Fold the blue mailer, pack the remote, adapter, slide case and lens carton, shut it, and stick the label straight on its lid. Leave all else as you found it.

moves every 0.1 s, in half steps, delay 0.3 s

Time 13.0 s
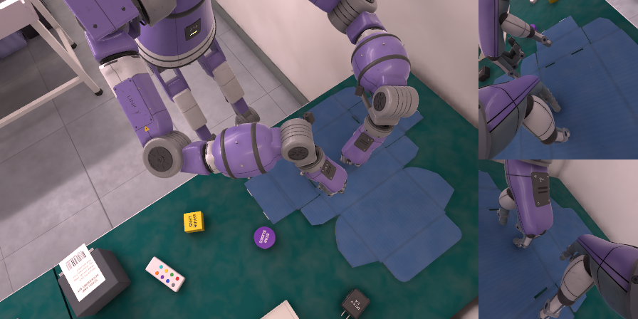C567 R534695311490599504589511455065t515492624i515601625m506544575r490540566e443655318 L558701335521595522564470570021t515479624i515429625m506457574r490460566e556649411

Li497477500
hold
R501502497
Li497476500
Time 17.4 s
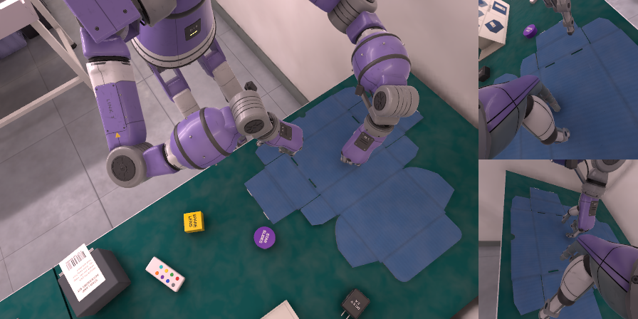C567 R507684331482598508597519488065t515492624i515601625m506544575r490540566e423653312 L558701335521595522564470570022t515479624i515428625m506457574r490460566e556649411

R502512393488546500500
R505530415490536503500
R507548443491524505500
R509560470491512505500 Li497474499
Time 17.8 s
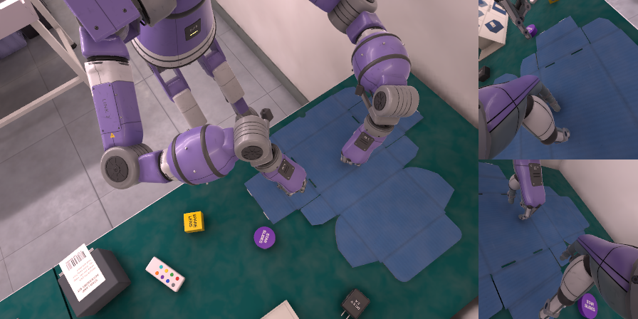C567 R508685307484599507586517452065t515492624i515601625m506544575r490540566e421651311 L558701335521595522564469570022t515479624i515428625m506457574r490460566e556649411

R508564489494502506500e508514510
R507552496e507510508
R505540497498500501500e504508507
R503520498498500501500e502506503
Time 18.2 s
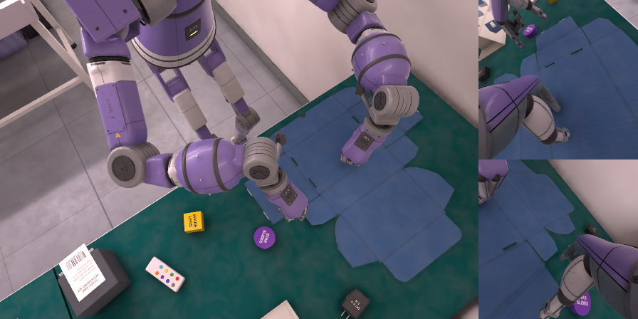C567 R509695296482598504577517438065t515492624i515601625m506544575r490540566e424653312 L558701335521595522564470570022t515479624i515428625m506457574r490460566e556649411

R502508499e501504502 Li497474499
Ri500501500
hold
hold
